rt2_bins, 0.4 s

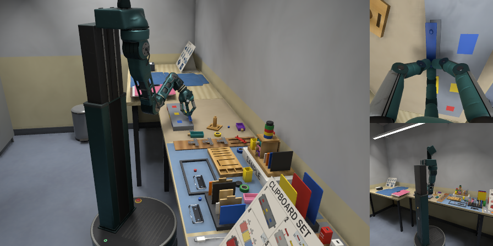R 208 386 871, 13 14 -98, -99 3 -12, 2, tips 0 -10 152, 8 5 152, -7 4 151. Base. Camera 808 -1260 1569, -33 86 -40, 93 36 1

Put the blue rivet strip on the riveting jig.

0 126 129 117 131 130 126 255 128 128 128 128 128 128 128 128 128 128 128 128
